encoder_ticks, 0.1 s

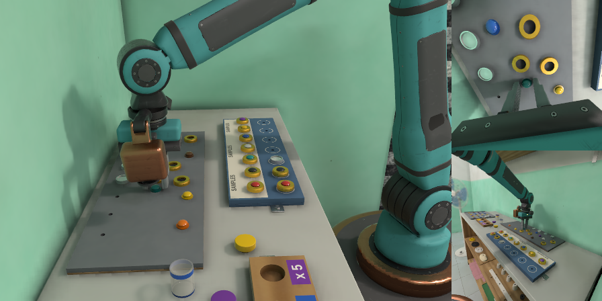R joints -26 8 106 0 66 -75, 647 284 31, 0 0 -100, -98 -18 0, 26. Camera 401 948 414, 14 -90 -42, -99 -15 -2
1754,2142,3254,2047,2795,1199,26

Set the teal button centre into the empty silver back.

1754,2144,3257,2047,2790,1199,26
